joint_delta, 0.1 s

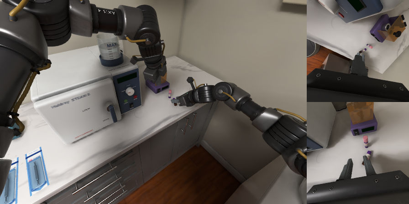R joints 68 16 -69 66 -44 -11 -109, 725 -9 59, 46 61 -65, 77 -64 -6, 32. L joints 118 9 -120 81 -57 15 -124, 659 85 210, 33 -11 -94, 88 -32 35, 0. Torso joints 784. Camera 131 15 576, 72 13 -68, 17 -98 0

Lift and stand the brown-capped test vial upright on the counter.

R506477504511488390587500 L509513501511495506496500
